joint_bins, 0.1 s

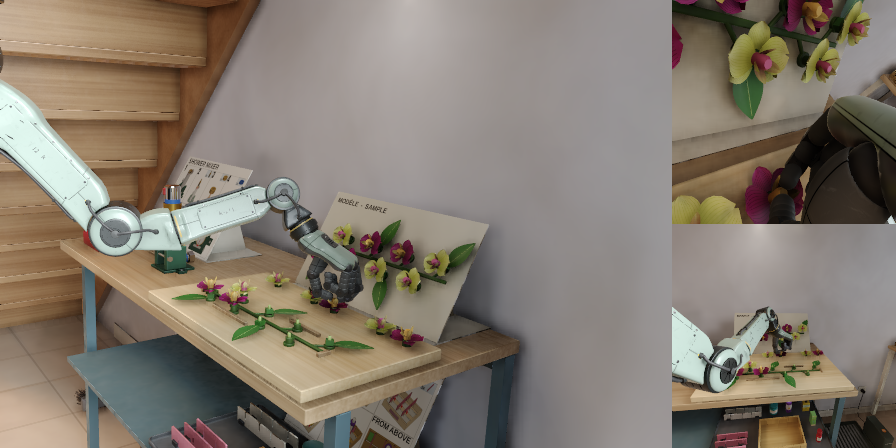R joints -1 33 74 -19 -76 31, 788 -34 46, 0 0 -100, 86 -51 0, 0, tips 22 41 129, 25 67 131, 8 52 81, -13 49 72. Torso joints 631. Camera 424 -1309 481, 26 95 -19, 96 -26 5

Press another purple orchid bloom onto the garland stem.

128 128 128 128 128 128 1 127 126 129 127 130 128 128 128 126 128 128 126 128
